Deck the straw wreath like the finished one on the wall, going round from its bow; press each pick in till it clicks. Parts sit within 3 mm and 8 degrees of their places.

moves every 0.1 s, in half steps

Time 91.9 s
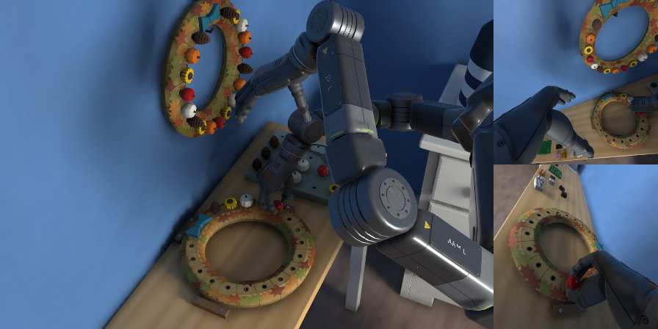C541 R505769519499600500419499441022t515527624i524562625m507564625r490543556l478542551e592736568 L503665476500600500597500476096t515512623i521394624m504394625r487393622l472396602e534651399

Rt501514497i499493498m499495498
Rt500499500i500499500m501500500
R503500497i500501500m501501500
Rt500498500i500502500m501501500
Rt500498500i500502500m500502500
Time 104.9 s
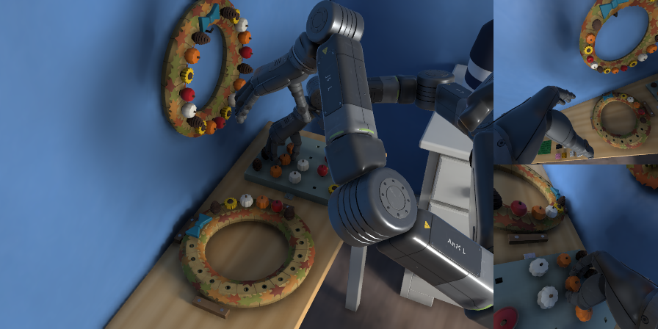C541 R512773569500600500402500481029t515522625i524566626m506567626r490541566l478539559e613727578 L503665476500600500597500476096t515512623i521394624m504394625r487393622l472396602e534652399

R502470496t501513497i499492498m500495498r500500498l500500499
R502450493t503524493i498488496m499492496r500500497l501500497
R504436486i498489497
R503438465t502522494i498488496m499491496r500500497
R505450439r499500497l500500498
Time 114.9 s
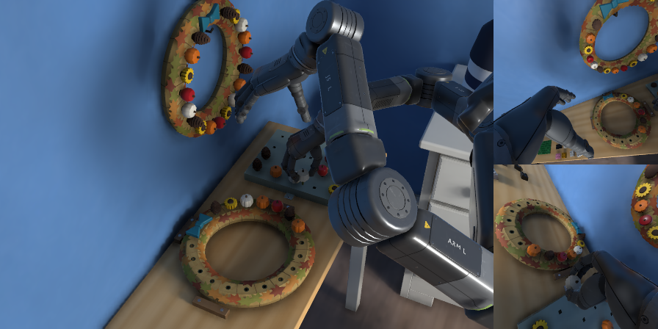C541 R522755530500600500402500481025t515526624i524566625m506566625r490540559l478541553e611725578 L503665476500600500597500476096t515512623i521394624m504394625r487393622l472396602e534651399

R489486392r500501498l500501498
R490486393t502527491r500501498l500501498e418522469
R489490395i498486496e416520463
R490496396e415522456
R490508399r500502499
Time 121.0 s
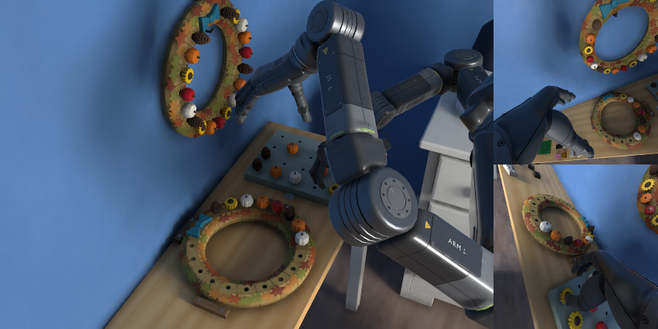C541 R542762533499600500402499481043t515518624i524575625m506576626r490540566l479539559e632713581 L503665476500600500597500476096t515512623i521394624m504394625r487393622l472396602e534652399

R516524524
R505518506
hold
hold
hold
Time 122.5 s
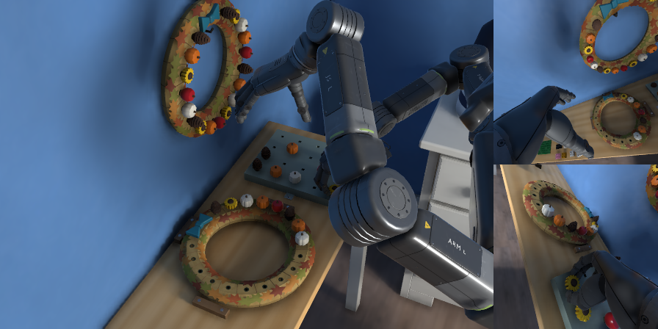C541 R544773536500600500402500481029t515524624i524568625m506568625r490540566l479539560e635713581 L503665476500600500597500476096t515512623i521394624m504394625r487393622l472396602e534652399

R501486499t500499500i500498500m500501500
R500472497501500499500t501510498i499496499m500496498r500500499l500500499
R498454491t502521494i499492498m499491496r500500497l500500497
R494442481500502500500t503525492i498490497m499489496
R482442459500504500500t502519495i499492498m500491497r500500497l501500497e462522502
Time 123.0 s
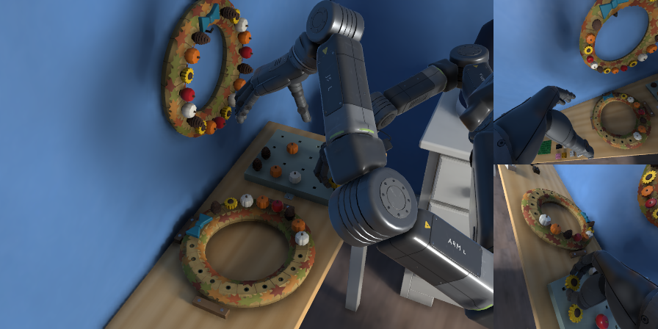C541 R543763534500600500402500482026t515526624i524567625m506567625r490540564l479539557e634712581 L503665476500600500597500476096t515512623i521394624m504394625r487393622l472396602e534652399

R468450435500506500500i499490497m500490497r500500497l501501498
R458460417500508500500t501518495l501501498
R454472410500508500500r500500497l500500498
R451480404501508501500t501519495l500500498
R451484404501508501500t501520494m500490496r499500497l500500498
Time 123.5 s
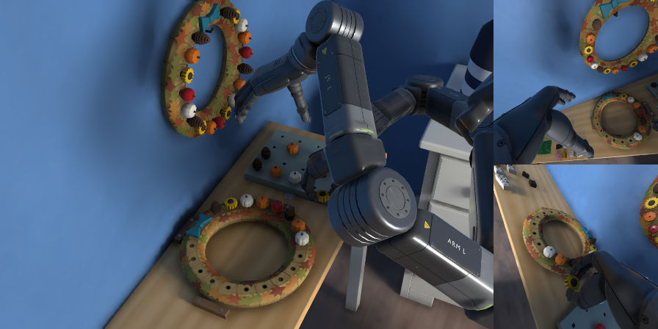C541 R532755511500600500401500489026t515526624i524567625m506566625r491540560l479540554e605729575 L503665476500600500597500476096t515512623i521394624m504394625r487393622l472396602e534652399

R453484403500508500500l500501498
R453486403500508500500r500501497e376524431
R453494405500508500500r500501498l500501499e389516427
R455504408500508500500e405514424
R463522423500506500500
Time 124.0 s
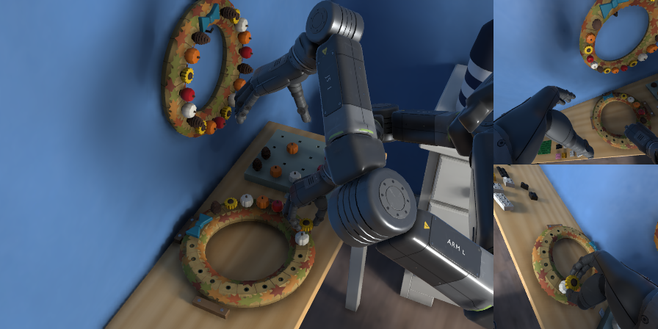C541 R519755487500600500400500496026t515526624i524567625m506566625r490541557l478541552e575736557 L503665476500600500597500476096t515512623i521394624m504394625r487393622l472396602e534652399

R473534443501506501500r500501499l500501499
R486536469t501522493i498490497m500489496
R496530487t501523493i498489497r500501499
R500516497r499502499
hold
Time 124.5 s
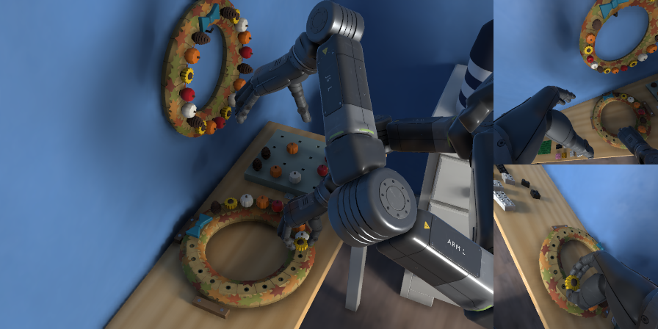C541 R516762481500600500400500498026t515526624i524567625m507566625r490543556l478542551e571741550 L503665476500600500597500476096t515512623i521394624m504394625r487393622l472396602e535651399

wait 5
R503498500
hold
hold
hold
R500500497
R502504496
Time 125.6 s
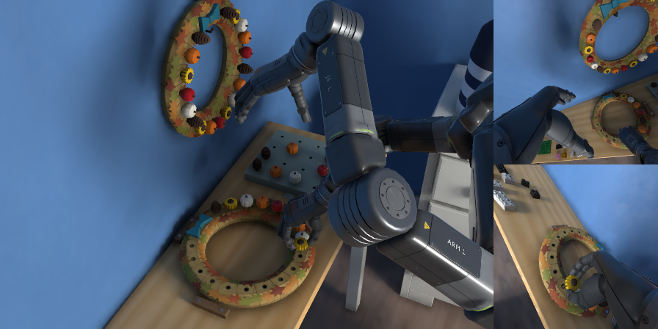C541 R517762481500600500400500498026t515526624i524567625m507566625r489543556l478542551e571741550 L503665476500600500597500476096t515512623i521394624m504394625r487393622l472396602e534652399

R502508496
R503510497
R501510499
R501510499
R501510499
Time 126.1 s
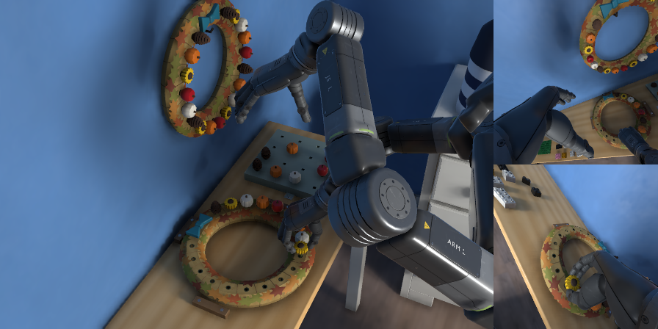C541 R517765481500600500400500498026t515526624i524567625m507566625r489543556l478542551e572742550 L503665476500600500597500476096t515512623i521394624m504394625r487393622l472396602e534652399

R501510499
R501510499
R501510499
R501510499
R501508499t502524492m499488495
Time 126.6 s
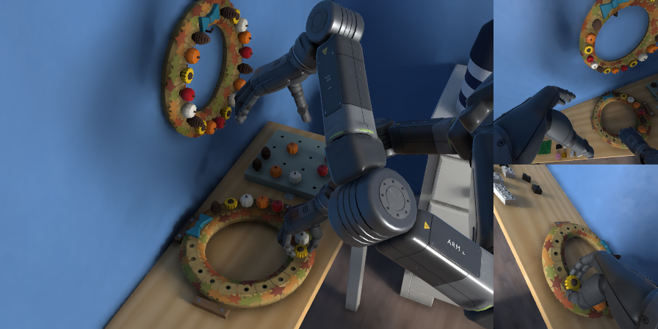C541 R517769481500600500400500498026t515526624i524567625m507566625r489543556l478542551e573744550 L503665476500600500597500476096t515512623i521394624m504394625r487393622l472396602e534652399

R501508499
R501510499t503525492i498488497m499487495
R501512499t503527491i498487496
R501516499
R503520497
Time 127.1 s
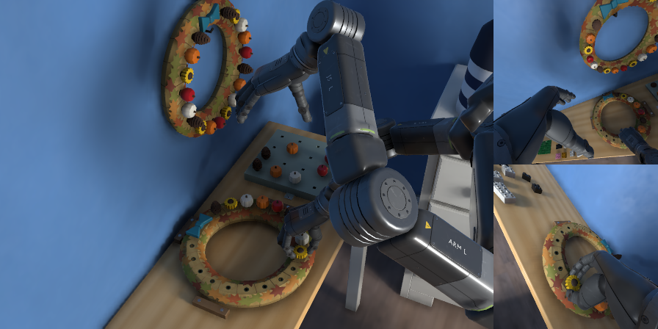C541 R516770481499600500400499498025t514526624i524566625m506566625r489543556l478542551e574744550 L503665476500600500597500476096t515512623i521394624m504394625r487393622l472396602e534652399

R501498499
hold
hold
hold
hold
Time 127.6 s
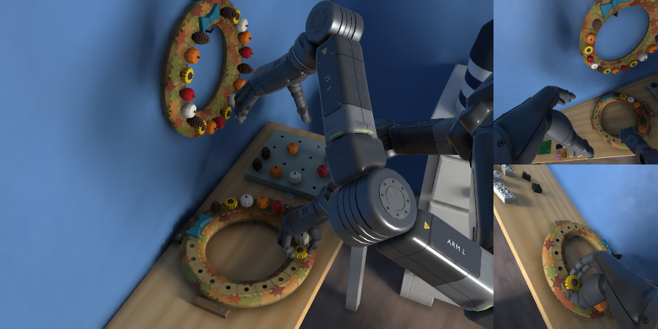C541 R517770481500600500400500498025t515526624i524566625m506566625r489543556l478542551e574744550 L503665476500600500597500476096t515512623i521394624m504394625r487393622l472396602e534652399

hold
Rt502517495i499493498m500492497
R503500497t500503500i500499500m500499500
Rt500499500i500501500m500501500
Rt500499500i500501500m500501500
Rt500499500i500502500m500502500
Rm500501500
R501494499t500495500i500505500m500505500
R501482499t501494500i499506500m500507500r500499502l500499501
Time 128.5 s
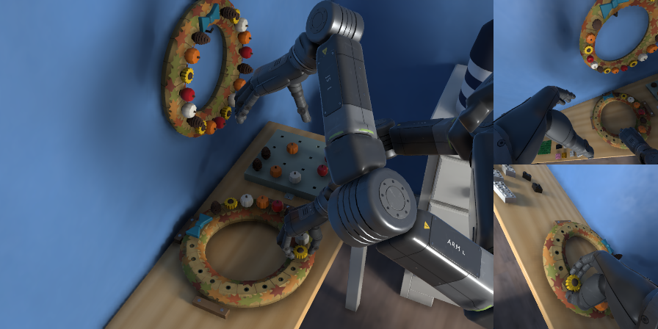C541 R517770481500600500400500498032t514523624i525570625m506570625r489543556l478542551e574744550 L503665476500600500597500476096t515512623i521394624m504394625r487393622l472396602e534652399

R501468501m500507500r500498506l501498505
R504460507t501498500m500503500r500498504l500498504
R510460526t500501500i500499500m500498500r500498506l501498506
R518468553t500502500r500499505
R525478579l501499504
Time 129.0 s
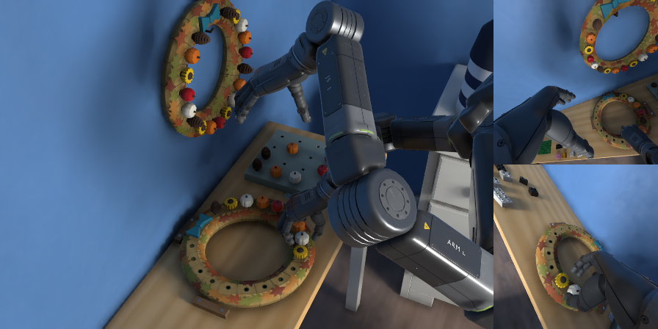C541 R518761487500600500400500498040t515519624i524574625m506574625r490540563l478539557e575740554 L503665476500600500597500476096t515512623i521394624m504394625r487393622l472396602e535651399

R530488594
R533496600r500500502l500500501e592470573
R533498602e601462568
R533500602e607460560
R531502601e608456551
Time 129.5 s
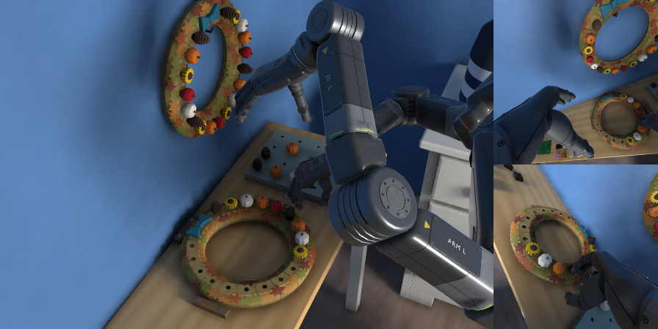C541 R525760511500600500400500498038t515520624i524573625m506573625r490540566l478539559e600732572 L503665476500600500597500476096t515512623i521394624m504394625r487393622l472396602e535651399

R533502600
R531502601
R531502601
R531504598
R530506594
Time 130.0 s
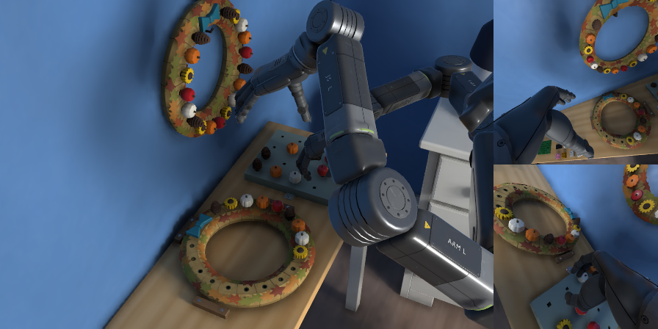C541 R534762541500600500400500498038t515520624i524573625m506573625r490540566l478539559e626717581 L503665476500600500597500476096t515512623i521394624m504394625r487393622l472396602e534652399

R527510581
R519512563
R512516535
R506516513
hold
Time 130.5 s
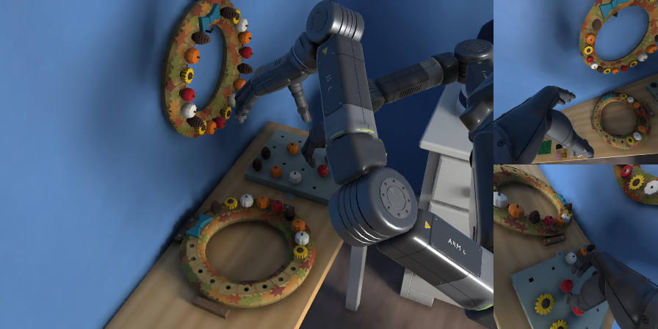C541 R538766555500600500400500498038t515520624i524573625m506573625r490540566l478539559e636709581 L503665476500600500597500476096t515512623i521394624m504394625r487393622l472396602e534652399

R501500499500500500500
hold
hold
R500502497
R500508497
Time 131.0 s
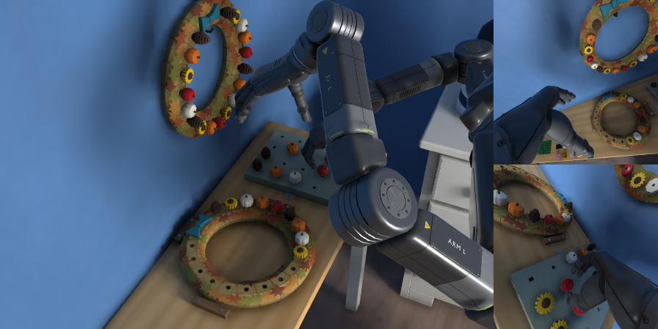C541 R538767555500600500400500498038t515520624i524573625m506573625r490540566l478539559e636709581 L503665476500600500597500476096t515512623i521394624m504394625r487393622l472396602e534652399

R500518497
R500526497t500502500i500498500m500498500
R500522497t500505500i500496500m500495500
R501514499
Rt500504500i500496500m500495500
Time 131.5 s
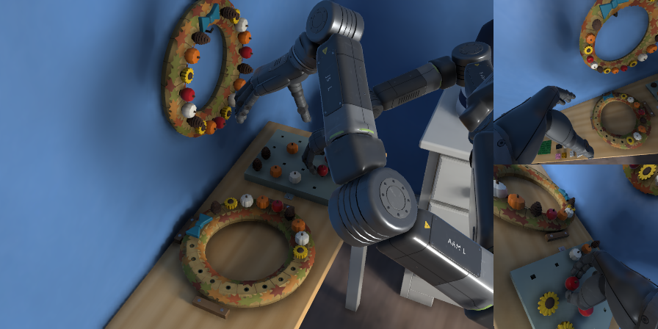C541 R538772555500600500400500498030t515524624i524570625m506569625r490540566l478539559e635711581 L503665476500600500597500476096t515512623i521394624m504394625r487393622l472396602e534652399

Rt500504500i500496500m500495500
Rt500504500i500496500m500495500
Rt500504500i500496500m500495500
R500484497t500499500i500496500m500501500
R502470496t500510497i499497499m500495498r500500499
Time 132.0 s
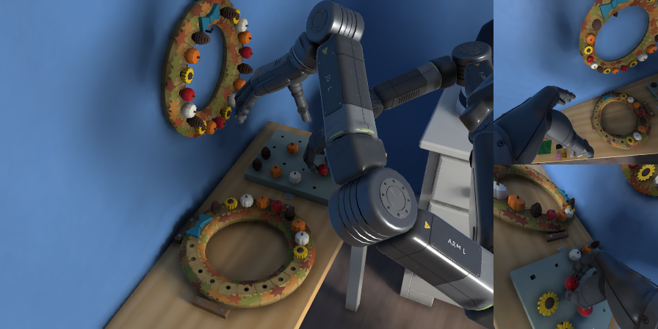C541 R538770555500600500400500498026t515525625i524565625m506566626r490540566l478539559e635710581 L503665476500600500597500476096t515512623i521394624m504394625r487393622l472396602e534652399

R499452490t502522494i499493498m500491496r500500497l501501498
R494440478t502526492i498491497m500488495
R486440451i498489497r500500497l501501497
R476450422t502524492i498488496m499486495r500500497
R467464403l501500498e417556497
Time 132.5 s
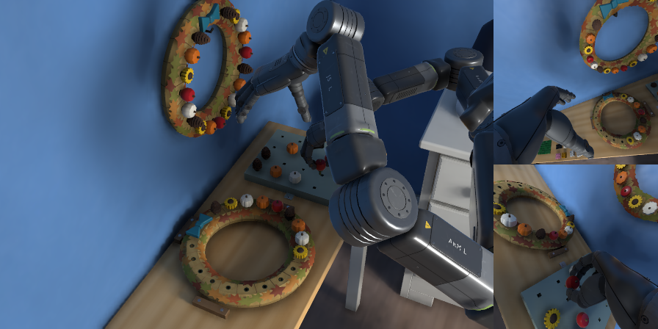C541 R534757543500600500400500498022t516528624i523565625m506565625r490540562l479540556e629714581 L503665476500600500597500476096t515512623i521394624m504394625r487393622l472396602e534652399

R465474398t502527490i498486496m500485494r500500497l500500498
R465480392t502528490m500486494l500500498
R468484392r500501497l500500498
R468484392r500501497l500501498
R468484392
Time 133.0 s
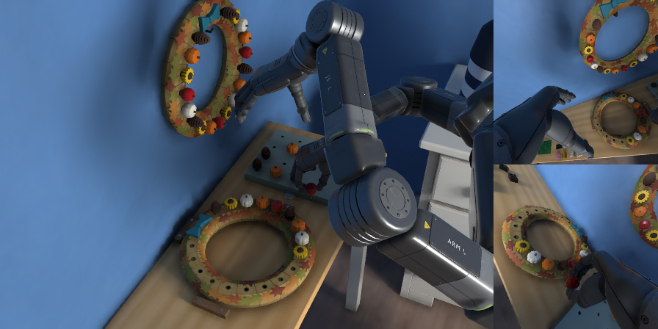C541 R525753515500600500400500498022t516528624i523565625m505564625r490541558l478540553e601729574 L503665476500600500597500476096t515512623i521394624m504394625r487393622l472396602e534652399

R465486392
R465486392r500501498l500501498e387514434
R468486392
R468488392
R468500395
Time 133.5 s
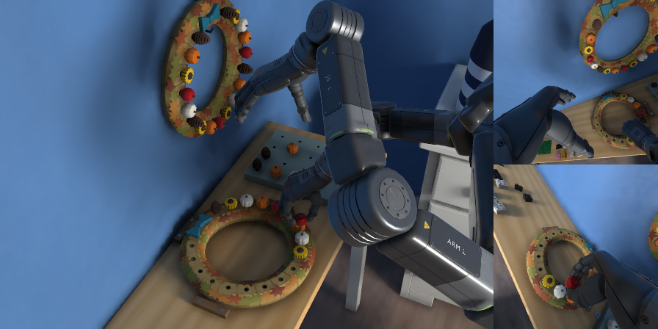C541 R516750487500600500400500498022t516528624i523565625m505564625r490542556l478542551e572733556 L503665476500600500597500476096t515512623i521394624m504394625r487393622l472396602e535651399

R470512403
R476530422
R484544447
R493544471
R498534489e506512497
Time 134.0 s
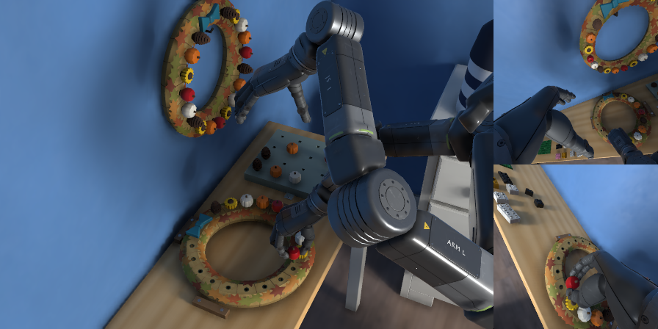C541 R512760472500600500400500498022t516528624i523565625m505564625r490542556l478542551e563738541 L503665476500600500597500476096t515512623i521394624m504394625r487393622l472396602e535651399

R500518497
hold
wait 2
R503500500
R503506500
R503508500
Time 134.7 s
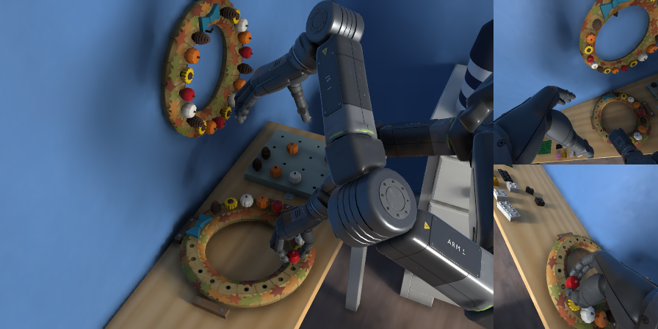C541 R512762472500600500400500498022t516528624i523565625m505564625r490542556l478542551e564739542 L503665476500600500597500476096t515512623i521394624m504394625r487393622l472396602e535651399

R503510500
R501510499
R501510499
R501508499
R501510499
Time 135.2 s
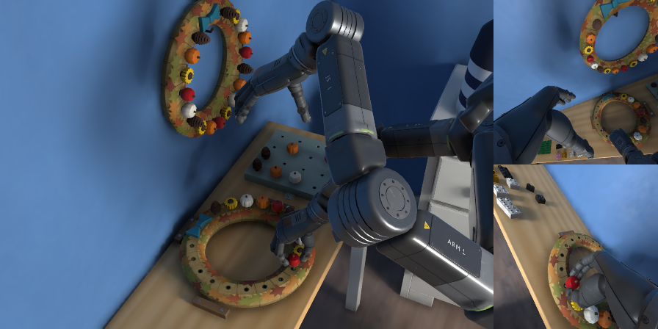C541 R512765472500600500400500498022t516528624i523565625m505564625r490542556l478542551e565741542 L503665476500600500597500476096t515512623i521394624m504394625r487393622l472396602e534651399

R501510499
R503510500
R503508500
R501510499
R501510499t501527490r500501500
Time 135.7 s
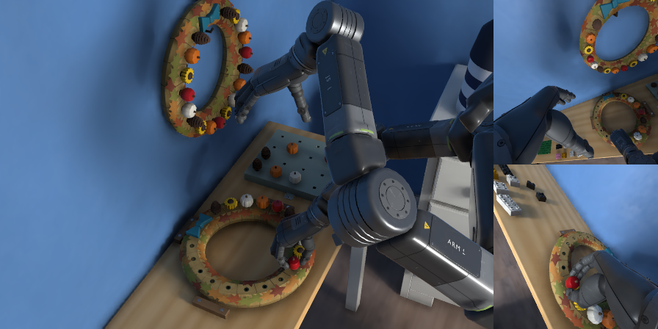C541 R512768472500600500400500498022t516528624i523565625m505564625r490542556l478542551e566742542 L503665476500600500597500476096t515512623i521394624m504394625r487393622l472396602e535651399

R501510499
R503514500
R503518500
R501498499500500500500
hold
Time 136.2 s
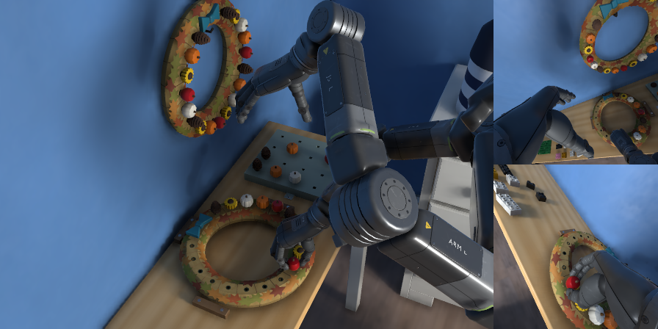C541 R512769472499600500400499498022t515528624i523565625m505564625r490543556l478542551e566743542 L503665476500600500597500476096t515512623i521394624m504394625r487393622l472396602e534651399

hold
hold
hold
hold
R501500499501500499500t501525491i499488496m500488495
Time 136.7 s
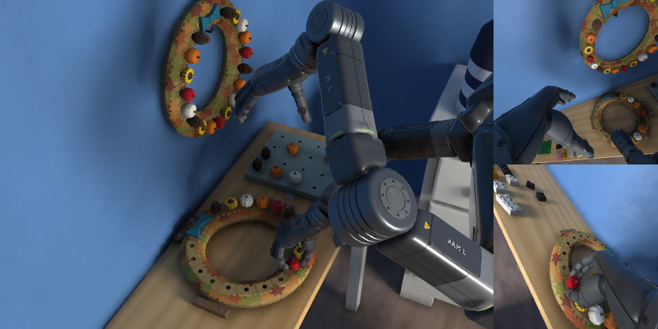C541 R512769472499600500400499498022t515528624i523565625m505564625r490543556l478542551e566743542 L503665476500600500597500476096t515512623i521394624m504394625r487393622l472396602e534651399

R503500500t500512497i499495498m500494498
Rt500499500i499500500m500501500
Ri499501500
Rt500498500i500501500m500501500
Rt500498500i500502500m500502500
Ri500501500
R501490499t500494500i500507500m500507500r500499502l500499502
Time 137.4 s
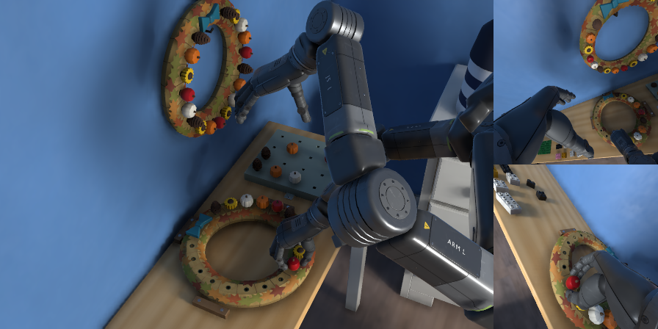C541 R512769472500600500400500498028t515525624i523568625m505568626r490543556l478542551e566743542 L503665476500600500597500476096t515512623i521394624m504394625r487393622l472396602e534651399

R501476499i500508500r500499504l500499503
R503464503t500496500i500506500m501505500r500497505l501498506
R504458513t500499500i501500500m501501500r500499506l500500504
R504462537t500498500i500501500m501502500l500500502
R505472565r500501503l500500502
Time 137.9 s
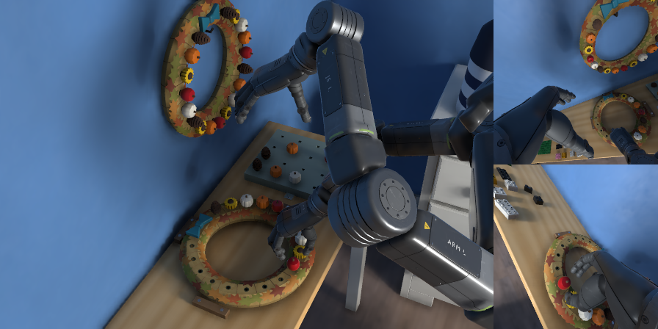C541 R512761475500600500400500498039t515520624i524574625m506574626r490540563l478540556e566739545 L503665476500600500597500476096t515512623i521394624m504394625r487393622l472396602e535651399

R509482588i500501500r500500502
R510490601r500500502e564480574
R510498604l500500501
R510500604l500500501
R510502604
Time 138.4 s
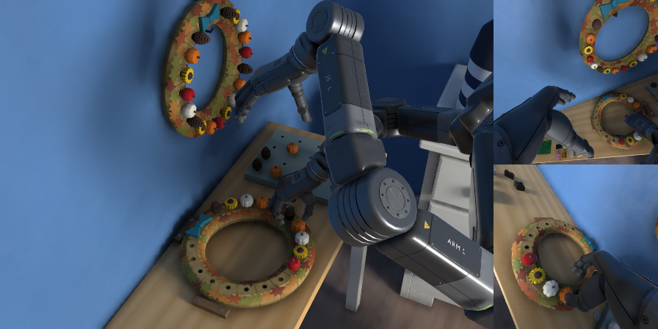C541 R514759501500600500400500498042t515518624i524575625m506575626r490541566l478540558e582735563 L503665476500600500597500476096t515512623i521394624m504394625r487393622l472396602e534651399

R510502604l501500501
R510502604
R510502604l501499501
R510502604
R510502601e565466528
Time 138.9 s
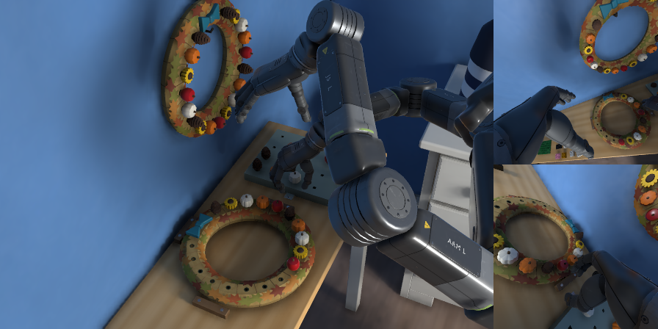C541 R515760527500600500400500498042t515518624i524575625m506575626r490541566l479539559e603729575 L503665476500600500597500476096t515512623i521394624m504394625r487393622l472396602e534651399

R510502601
R509502602
R510502604
R510502604500500500500
R511504603
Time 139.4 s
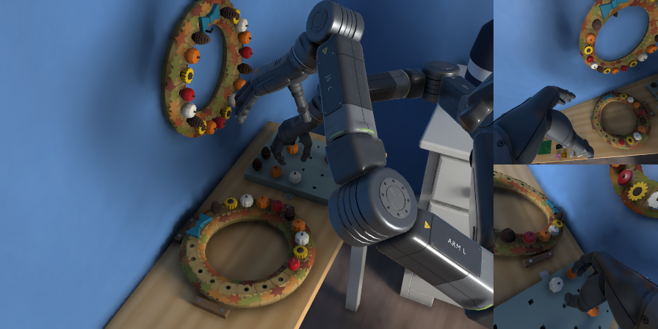C541 R517762558500600500400500498042t515518624i524575625m506575626r490541566l479539560e617721579 L503665476500600500597500476096t515512623i521394624m504394625r487393622l472396602e534651399

R510504601
R509506591
R507510577
R506516551
R503516524
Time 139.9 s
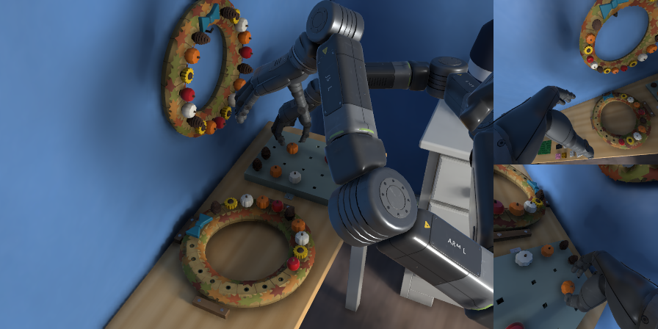C541 R519764579500600500400500498042t515518624i524575625m506575626r490541566l479539560e621720580 L503665476500600500597500476096t515512623i521394624m504394625r487393622l472396602e534652399

R501512507
hold
hold
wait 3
R502496496
hold
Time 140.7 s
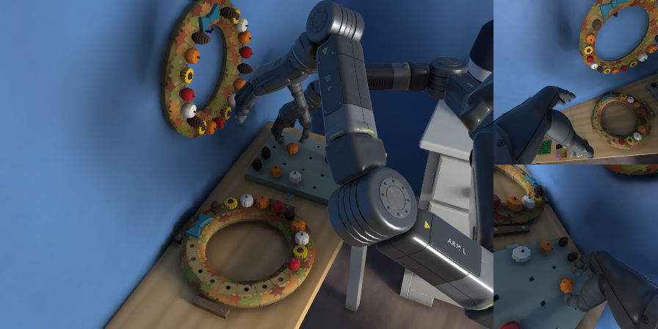C541 R519767581500600500400500498042t515518624i524575625m506575626r490541566l479539560e621720580 L503665476500600500597500476096t515512623i521394624m504394625r487393622l472396602e534652399

hold
R501502499
R501508499
R500518497
R499524499t500503500i500497500m500497500
